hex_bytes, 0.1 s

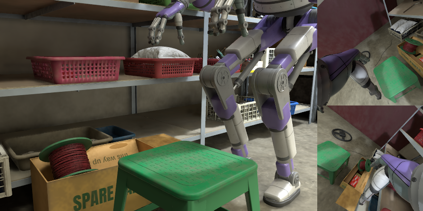R 37 -39 1014, 0 100 0, -78 0 -62, 96, tips 15 -12 123, 21 106 124, 4 106 125, -13 107 122. L 167 -51 697, 0 100 0, 78 0 62, 96, tips 15 12 123, 21 -106 124, 4 -106 125, -13 -107 122. Camera 519, 0 18 98, 100 0 0

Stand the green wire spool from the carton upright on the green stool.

8008018007FF8008010008008008008008008008008008008008008008017FF800801800800000800800800800800800800800800800800800
